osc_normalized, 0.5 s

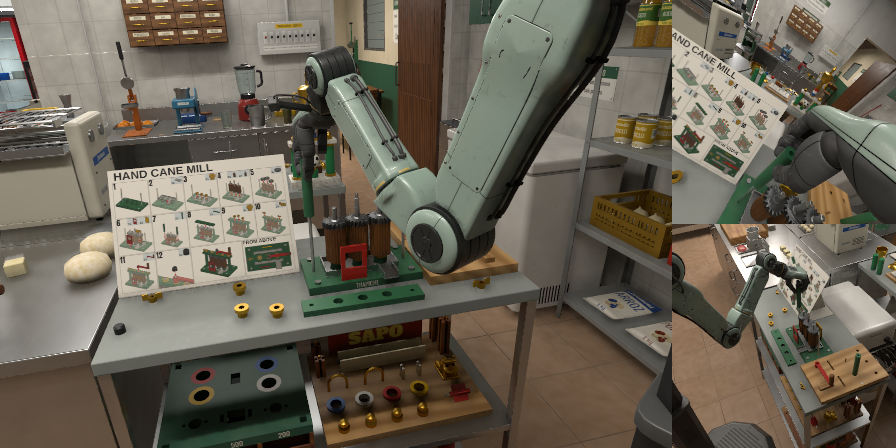R 640 -67 247, 14 0 -99, 87 -48 12, 12, tips 19 41 148, 31 72 149, 7 72 150, -13 52 68. Camera -122 492 515, 71 -59 -39, -66 -75 -5

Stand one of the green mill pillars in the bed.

[-0.004, 0.000, -0.046, 0.000, 0.000, 0.000, 1.00, 0.000, 0.000, 0.000, 0.000, 0.000, 0.000, 0.000, 0.000, 0.000, 0.000, 0.000, 0.000]
